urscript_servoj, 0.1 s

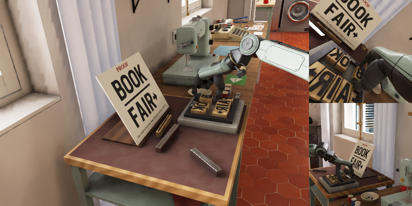R joints 46 -8 107 21 -57 -40, 454 -277 50, 12 -16 -98, 96 -22 15, 39, tips 19 17 149, 19 97 150, 8 53 83, -13 49 74. Torso joints 740. Base. Camera 452 657 484, 20 -88 -44, -98 -19 -6
servoj([0.8010, -0.1432, 1.8614, 0.3688, -0.9896, -0.7006])
rq_move(168)
set_thumb([0.019, 0.017, 0.149])
set_index([0.019, 0.097, 0.150])
set_middle([0.008, 0.053, 0.083])
set_ring([-0.013, 0.049, 0.074])
set_torso([0.740])
set_base([0.000, 0.000, 0.0000])

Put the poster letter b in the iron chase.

servoj([0.8010, -0.1414, 1.8978, 0.3605, -1.0254, -0.6846])
rq_move(163)
set_thumb([0.020, 0.013, 0.149])
set_index([0.019, 0.095, 0.150])
set_middle([0.008, 0.052, 0.089])
set_ring([-0.013, 0.048, 0.079])
set_base([0.000, 0.000, -0.0001])
